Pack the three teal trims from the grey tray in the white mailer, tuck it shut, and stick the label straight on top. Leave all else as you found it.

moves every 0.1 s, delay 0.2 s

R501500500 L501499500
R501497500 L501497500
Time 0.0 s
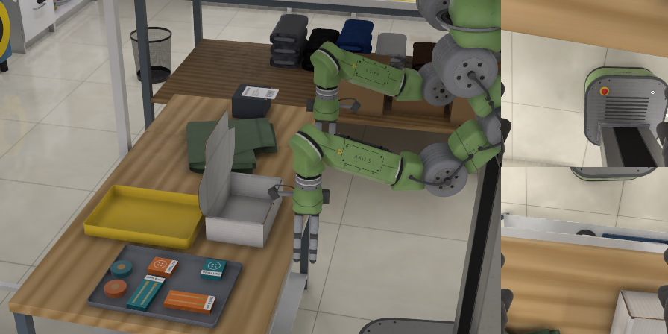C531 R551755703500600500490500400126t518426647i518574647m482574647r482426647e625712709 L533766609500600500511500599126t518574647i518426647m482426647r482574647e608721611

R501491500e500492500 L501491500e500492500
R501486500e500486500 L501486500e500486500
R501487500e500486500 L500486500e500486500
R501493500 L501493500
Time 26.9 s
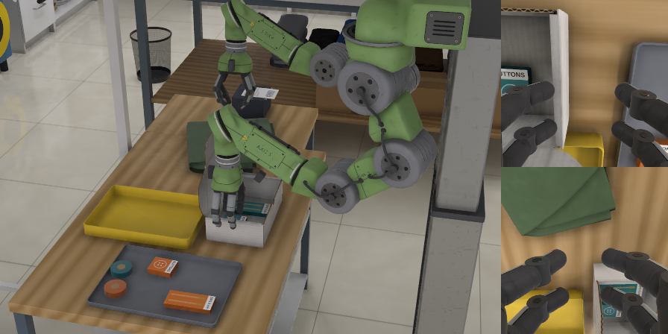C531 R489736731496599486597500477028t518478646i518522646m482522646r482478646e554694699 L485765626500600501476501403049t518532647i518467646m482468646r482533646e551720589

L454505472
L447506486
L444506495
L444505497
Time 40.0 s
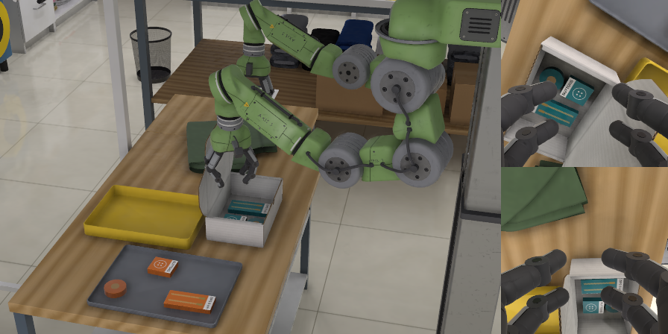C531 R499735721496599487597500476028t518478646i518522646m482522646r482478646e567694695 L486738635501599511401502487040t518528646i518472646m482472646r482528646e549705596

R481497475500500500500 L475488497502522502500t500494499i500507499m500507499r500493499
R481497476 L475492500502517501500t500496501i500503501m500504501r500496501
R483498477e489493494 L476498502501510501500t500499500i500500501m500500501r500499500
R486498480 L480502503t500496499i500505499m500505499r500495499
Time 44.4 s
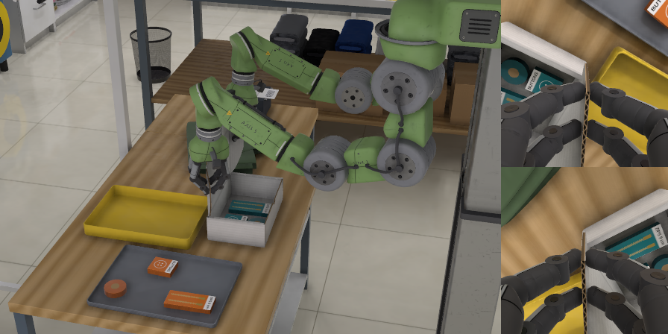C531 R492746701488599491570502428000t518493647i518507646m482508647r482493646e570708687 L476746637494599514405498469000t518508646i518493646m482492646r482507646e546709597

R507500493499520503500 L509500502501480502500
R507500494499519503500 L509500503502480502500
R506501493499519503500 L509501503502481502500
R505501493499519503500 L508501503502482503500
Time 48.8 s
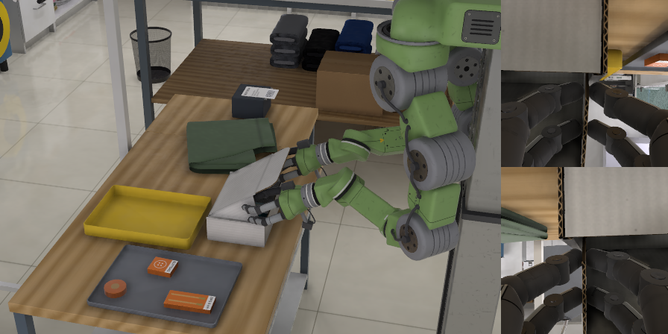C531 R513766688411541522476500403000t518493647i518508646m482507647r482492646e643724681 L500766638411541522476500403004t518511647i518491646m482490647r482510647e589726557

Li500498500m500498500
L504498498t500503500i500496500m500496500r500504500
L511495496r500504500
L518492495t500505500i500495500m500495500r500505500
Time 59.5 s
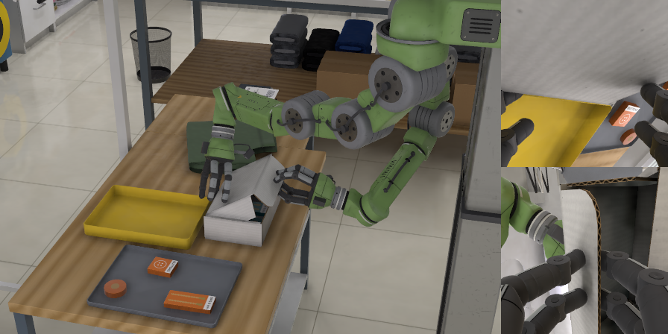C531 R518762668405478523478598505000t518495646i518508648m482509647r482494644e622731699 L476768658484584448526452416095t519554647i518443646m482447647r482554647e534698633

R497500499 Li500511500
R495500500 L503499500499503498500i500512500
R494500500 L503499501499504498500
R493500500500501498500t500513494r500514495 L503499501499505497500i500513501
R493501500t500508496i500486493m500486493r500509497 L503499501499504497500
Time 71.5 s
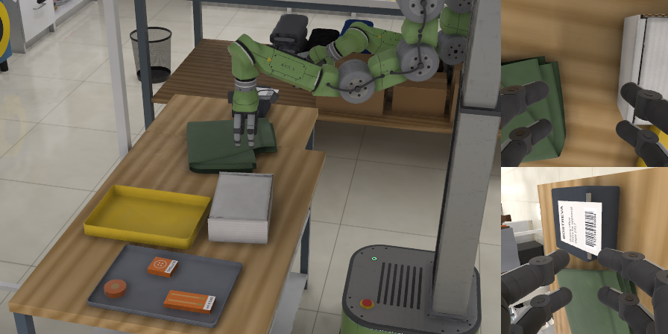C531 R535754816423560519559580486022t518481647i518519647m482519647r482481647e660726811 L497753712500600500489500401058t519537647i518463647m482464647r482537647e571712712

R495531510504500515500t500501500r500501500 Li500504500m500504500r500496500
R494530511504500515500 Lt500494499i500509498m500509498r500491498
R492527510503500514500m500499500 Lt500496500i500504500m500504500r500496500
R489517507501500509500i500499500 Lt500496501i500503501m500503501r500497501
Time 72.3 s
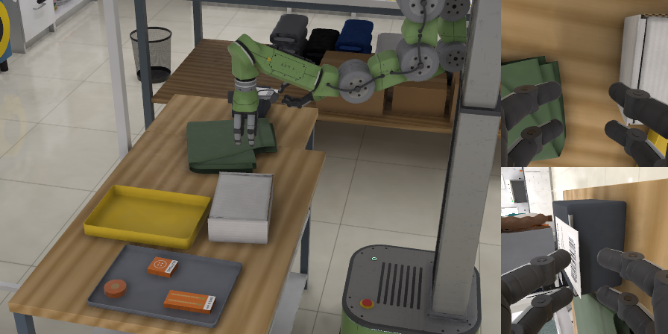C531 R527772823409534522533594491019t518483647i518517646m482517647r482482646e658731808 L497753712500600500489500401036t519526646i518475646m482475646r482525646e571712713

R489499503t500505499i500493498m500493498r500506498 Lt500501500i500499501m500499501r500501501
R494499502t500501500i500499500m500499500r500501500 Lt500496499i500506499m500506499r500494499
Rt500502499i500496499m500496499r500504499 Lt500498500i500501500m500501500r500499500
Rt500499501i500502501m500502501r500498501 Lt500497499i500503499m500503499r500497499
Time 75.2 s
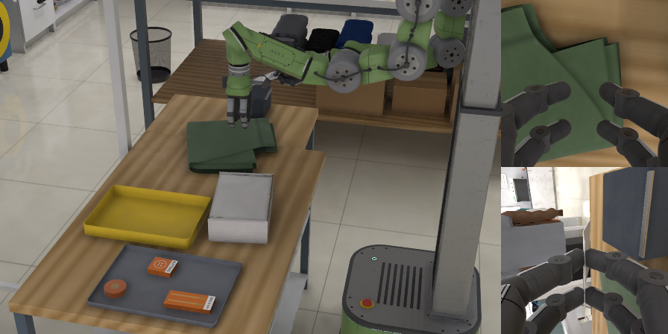C531 R522749809409534523533594491000t518495647i518506646m482505646r482494646e653730815 L492754742501600500481500402023t519519647i518481647m482481647r482519647e564708724

R490500451 L496500526500502500500
R493500459 L497500524501502500500
R495500470 L498500520501502501500
R497499484 L499500511
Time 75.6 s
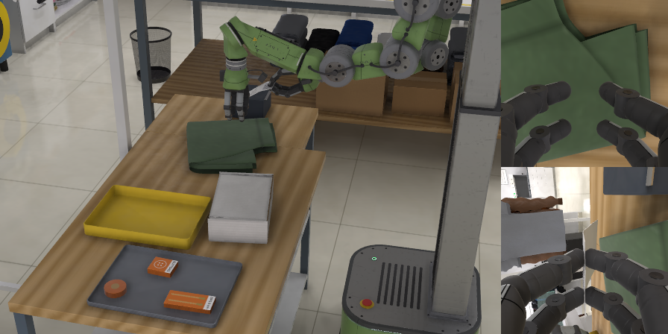C531 R517750789409534522533594492000t518495647i518506646m482505646r482494646e640733815 L489755754500600500478500402023t519519647i518481647m482481647r482519647e561706729

L500498504
L502499501500500500500
L502499500
hold
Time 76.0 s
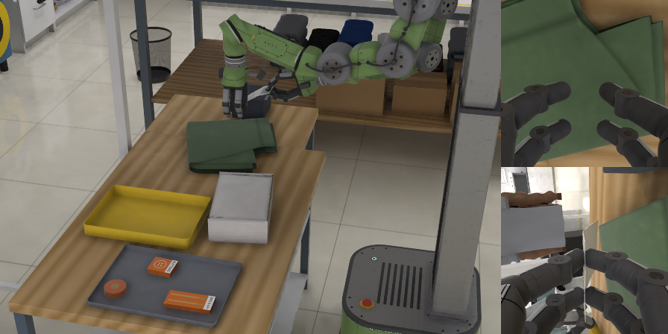C531 R516750785409534522533594492000t518495647i518506646m482505646r482494646e638733814 L489755757500600500477500403023t519519647i518481647m482481647r482519647e560706730

hold
L500499499
R500500500
L500499499
hold
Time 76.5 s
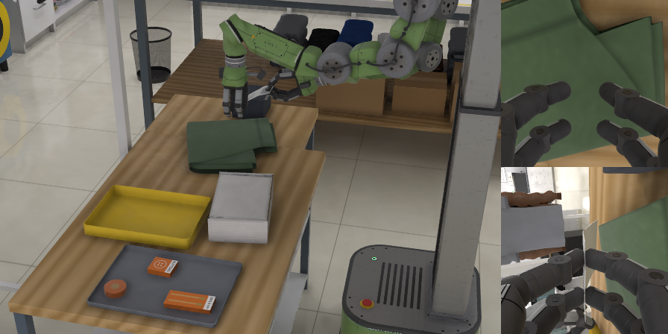C531 R516750785409534522533594492000t518495647i518506646m482505646r482494646e638733814 L489754756500600500477500403023t519519647i518481647m482481647r482519647e560706730

hold
hold
B500502500
B500508501
B499516503
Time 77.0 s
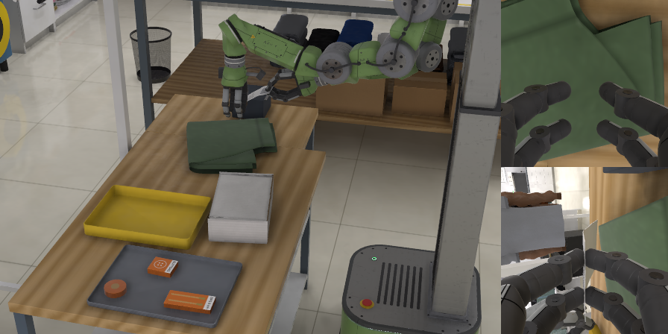C531 R516750785409534522533594492000t518495647i518506646m482505646r482494646e638733813 L488754756500600500477500403023t519519647i518481647m482481647r482519647e560706730

B499525505
B499533507
Rt500509495i500488494m500489495r500511494 B498540508
B498546509
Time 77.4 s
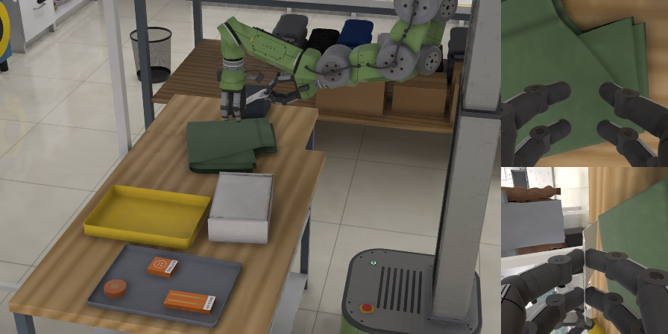C531 R514750774408534520533594492000t518495647i518506646m482505646r482494646e635733804 L487754745500600499478499402023t519519647i518481647m482481647r482519647e558706719

B497552510
B497557511
B497560512
B497563513
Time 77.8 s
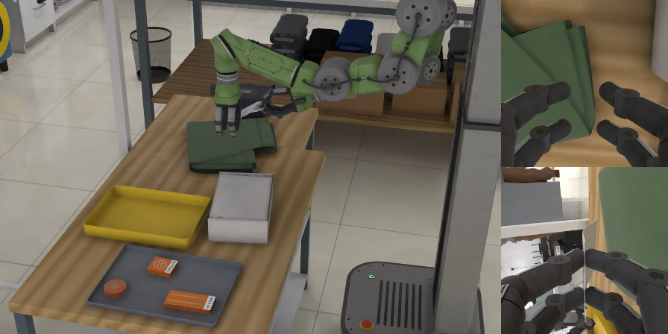C531 R510750749408534518534594493000t518495646i518506646m482505646r482494646e630733782 L483754719500600500481500402023t519519647i518481647m482481647r482519647e556706696

B497565513
R501499499 B497565513
B497564512
B497563512
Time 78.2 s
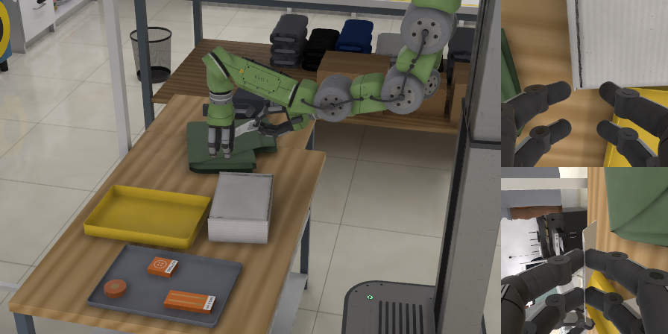C531 R505750717407534514534594495000t518495646i518506646m482505646r482494646e624733755 L480755686500600500485500401023t519519647i518481647m482481647r482519647e553706666

L502499501 B497559511
B497555511
B498550510
B498544509
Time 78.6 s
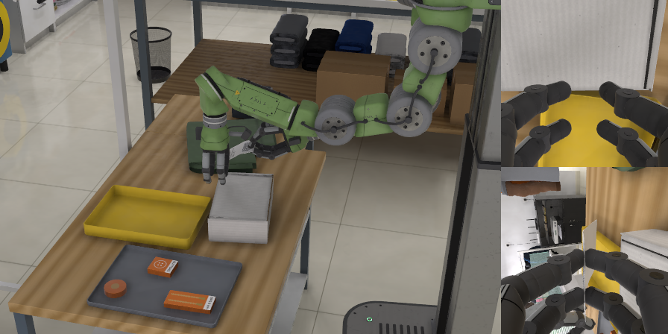C531 R502750686407534511534594496000t518495646i518506646m482505646r482494646e620733730 L478755655500600500488500401023t519519647i518481647m482481647r482519647e552706638

B498537507
B499529506
B500521504
B500513503
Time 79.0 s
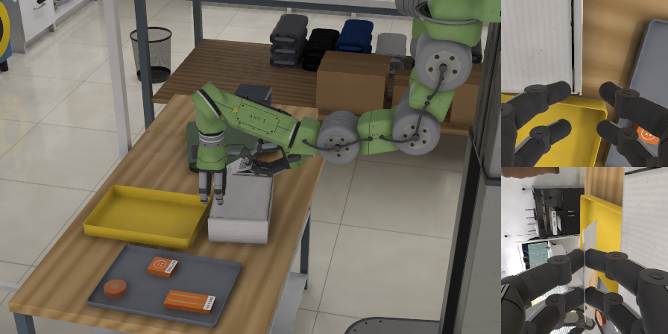C531 R501750667407534509534594497000t518495646i518506646m482505646r482494646e617733713 L477755635500600500491500400023t519519647i518481647m482481647r482519647e552706620

hold
hold
R502500502 L502499504 B500500500
R504505503 L503499511
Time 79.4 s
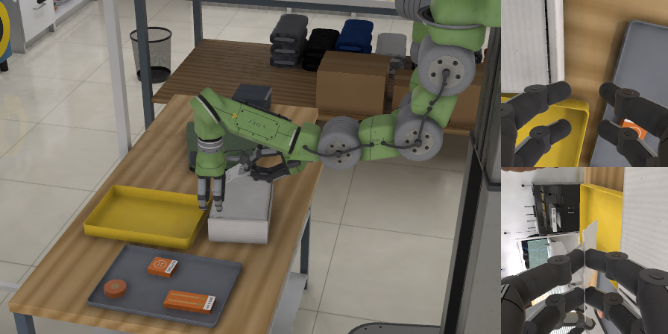C531 R500750664406534509534594497000t518495646i518506646m482505646r482494646e617733710 L477755631500600500491500400023t519519647i518481647m482481647r482519647e551706616

R506510503 L504500520500500499500
R507514504500500499500 L506501531
R507514505 L507501539500500498500
R506513505500500499500 L508501543500500498500
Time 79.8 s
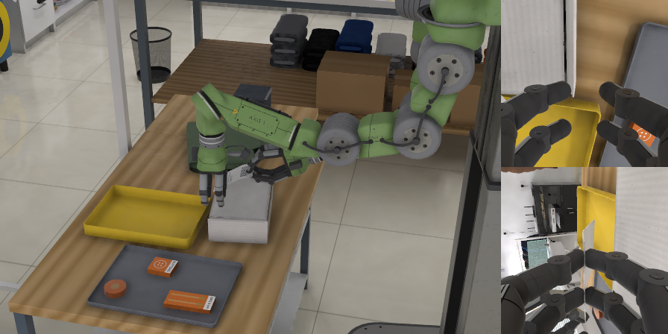C531 R502754665407535508535594497000t518495646i518506646m482505646r482494646e618733711 L478755640501600500491500400023t519519647i518481647m482481647r482519647e551705619

R506512505500500498500 L508501544500500498500
R505511503499500496500 L508502543
R504510500499500495500 L508502540500500499500
R503509499500500495500 L507508532
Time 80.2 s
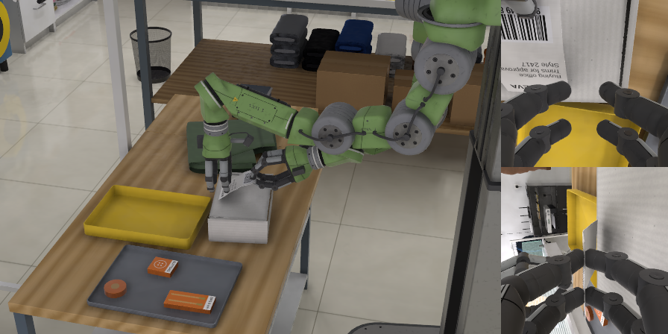C531 R504759667408538508538592496000t518495646i518506646m482505646r482494646e620733712 L481756658504600499491499400023t519519647i518481647m482481647r482519647e549701628

R502508499500500496500 L505515522
R501508499 L503521511501500502500
R501507499500500499500 L501521504
R501504499 L501518500501500502500
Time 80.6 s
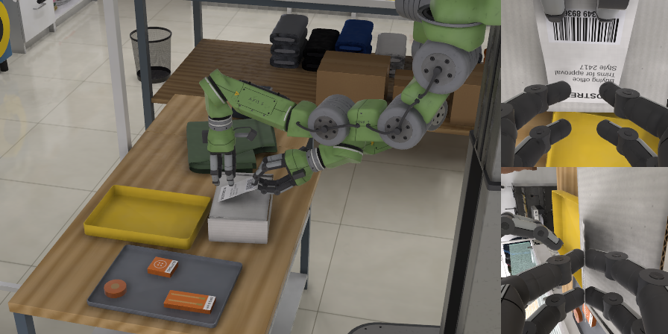C531 R505763667410543508543590496000t518495646i518506646m482505646r482494646e620733712 L483762669504600499491499400023t519519647i518481647m482481647r482519647e549702633

L501514499501500503500
L502511499
L501509500500500502500
L501509499500500502500
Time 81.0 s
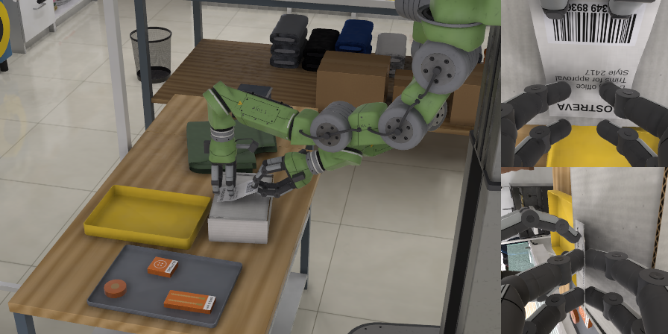C531 R505764667410544508543590496000t518495646i518506646m482505646r482494646e619733712 L483769669501600500491500400023t519519647i518481647m482481647r482519647e551705632

L501509499500500502500
R500500500
Rt500507497i500491496m500491496r500508497 L502508499500500500500t499500500
Rt500502499i500497499m500497499r500503499
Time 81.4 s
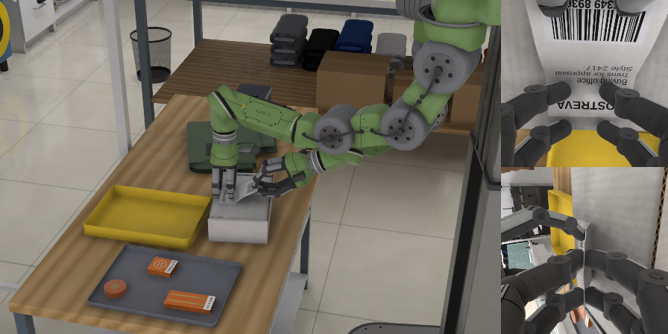C531 R505764667410543508543590496000t518495646i518506646m482506646r482494646e619733712 L483770669498600500491499400022t519519647i518481646m482481646r482519647e552706632

Rt500499500i500501500m500501500r500499500
Rt500499500i500502500m500501500
Rt500498500i500502500m500502500r500498500 Lm500499501r500499500
Rt500498500i500503500m500502500r500498500
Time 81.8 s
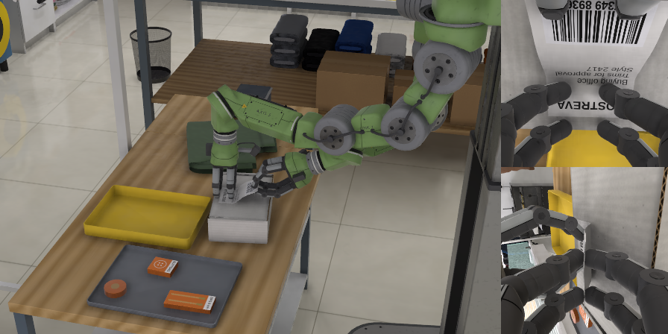C531 R505764667410543508543590496000t518493647i518507646m482507646r482492646e619733712 L483770669497600500492500400022t518519646i518481646m482482646r482520646e552707632

Rt500494500i500507500m500506500r500494500
Rt500489500i500514500m500511500r500489500 Lm500498501
Rt500490500i500516501m500511500
Ri500514501 Li500499501
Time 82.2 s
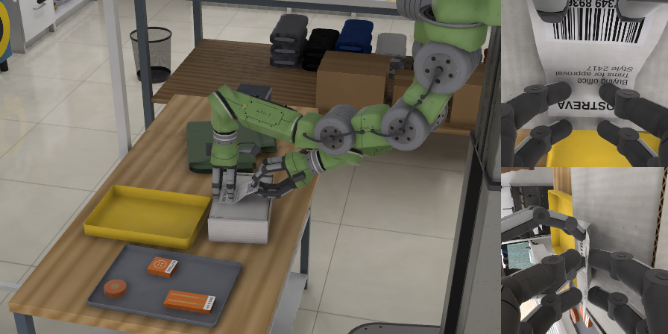C531 R505764667410543508543590496011t518486647i518514646m482513646r482487646e619733712 L483770669497600500491500400022t518519646i518481646m482482646r482520646e552707632

Rt500497500i500510501
hold
Ri500504500r500499500
Lr500498500
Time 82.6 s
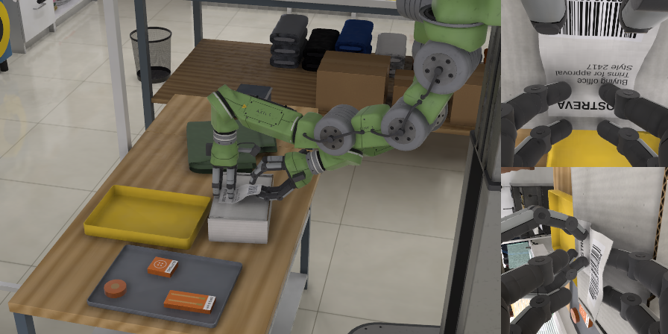C531 R505764667410543508543590496029t518480647i518525646m482521647r482480646e619733712 L483770669497600500491500400022t518519646i518481646m482482646r482519646e552707632

Ri500502501 Lm500497501
Ri500502501 Li500499502
Ri500501501
Ri500501501
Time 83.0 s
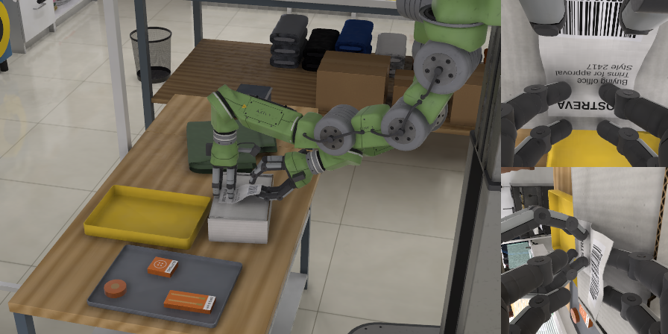C531 R505764667410543508543590496029t518479647i518525646m482521647r482480646e619733712 L483770669497600500491500400022t518519646i518481646m482482646r482519646e552707632

R501500500i500500501 Lm500497501
R503500500
R506500500i500499500m500499500
R508500499 Lr500500501
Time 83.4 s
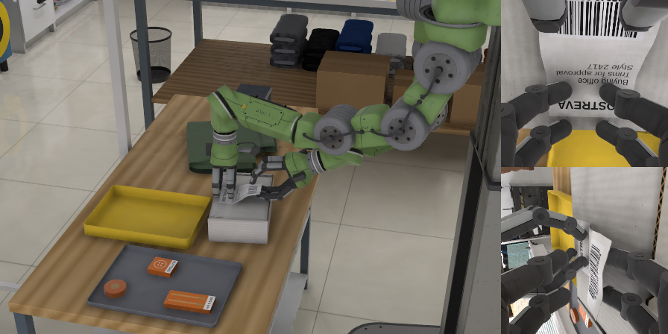C531 R506764667410544508543590496028t518479647i518524647m482521647r482480646e620733712 L483770669498600500491500400022t518519647i518482647m482481646r482518646e552707632

R509500499i500498499 Li500498502m500496501
R511500500500500499500
R511499500i500498498 Li500497502
Ri500498499 Lt501500501i500496502r500501501
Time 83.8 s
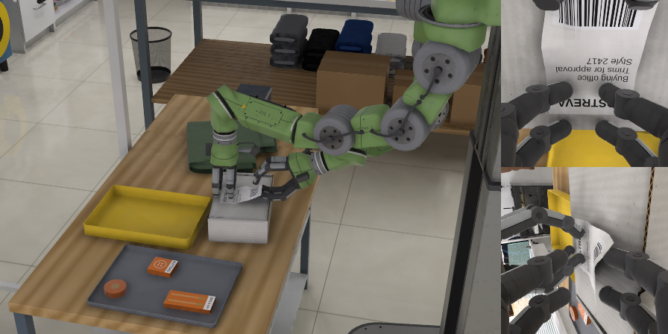C531 R509765666410544508543590496028t518479647i518523648m482520647r482480646e621733714 L483770669498600500491500400020t518519647i518483647m482481647r482518647e552707632

Ri500498500
Ri500499500 Lt501500500i500495501
Li500495501m500498501r500502500
R500500500 Li500494501
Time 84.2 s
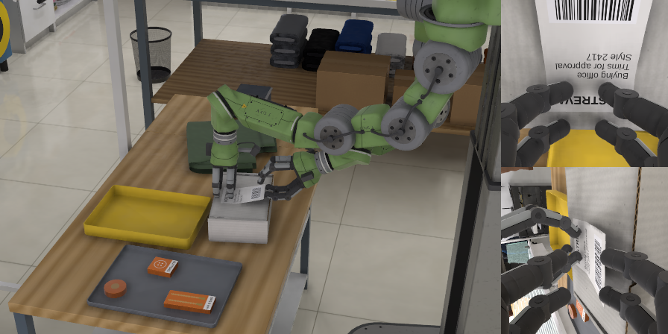C531 R510764666411544508544590496025t518479647i518521647m482520647r482480646e621732715 L483770669498600500491500400020t519518647i518483647m482480647r482518647e552707632

Lt500501500m500499501
R505500499 Li500494502r500503501
R512500499
R518499501 Lt500501501m500499501
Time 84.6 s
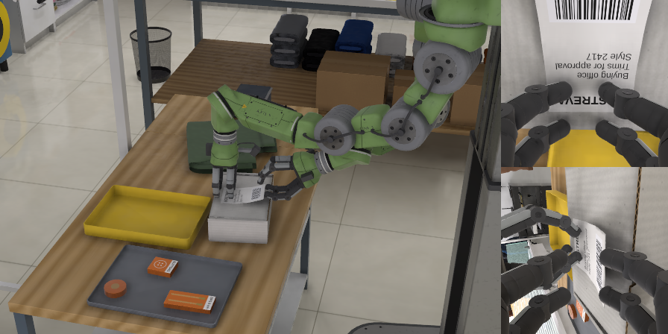C531 R511764666411544508544590496025t518479647i518521647m482520647r482480646e622732715 L483770669497600500491500400021t519519646i518482646m482480647r482518646e552707632

R522497505 Li500494502
R524495514 L502504498
R522492524 L502497498500500498500
R520490530 L506490498m500500501
